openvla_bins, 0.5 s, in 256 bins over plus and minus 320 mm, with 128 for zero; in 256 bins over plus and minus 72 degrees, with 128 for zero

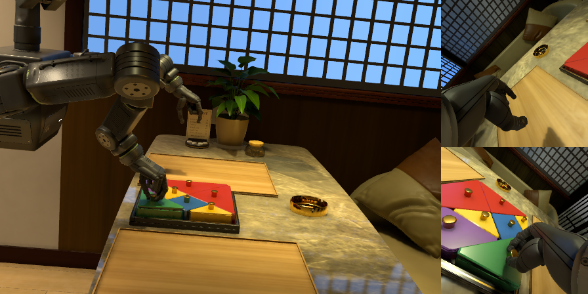R -177 130 1420, -2 95 32, 100 4 -5, 7, tips 12 27 104, 20 46 105, 5 49 105, -9 36 47, -18 35 42. L -100 -90 1789, 0 97 24, -100 1 -2, 25, tips 12 -13 104, 13 -66 105, 5 -37 62, -8 -34 55, -18 -33 50. Base. Camera 539, 10 -97 -23

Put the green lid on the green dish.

127 130 128 125 127 131 0 128 128 128 128 128 128 128 128 128 128 128 128 128 128 128 128 128 128 128 128 128 78 128 128 128 128 128 128 128 128 128 128 128 128 128 128 128 128 128 128
